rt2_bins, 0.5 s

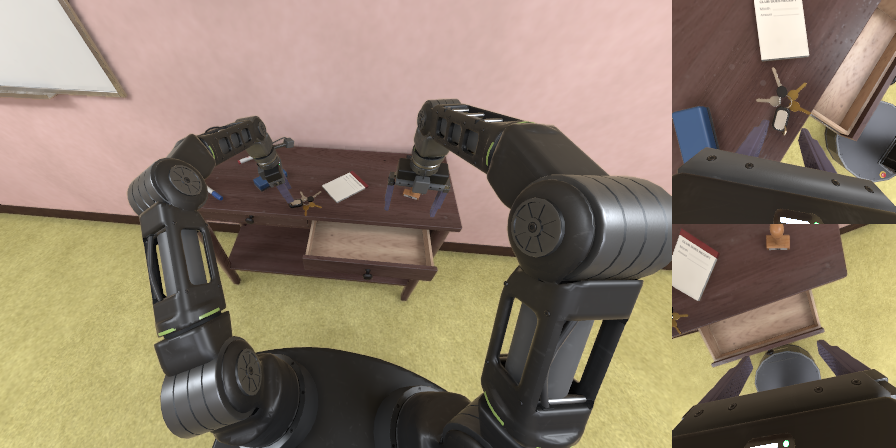R 546 -90 960, 0 0 -100, 0 -100 0, 110. L 650 302 835, 10 -23 -97, -91 -42 1, 52. Camera 47 16 1503, 60 12 -79, 19 -98 0

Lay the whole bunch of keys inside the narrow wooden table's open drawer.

0 128 128 128 128 128 128 0 130 127 126 127 128 125 134
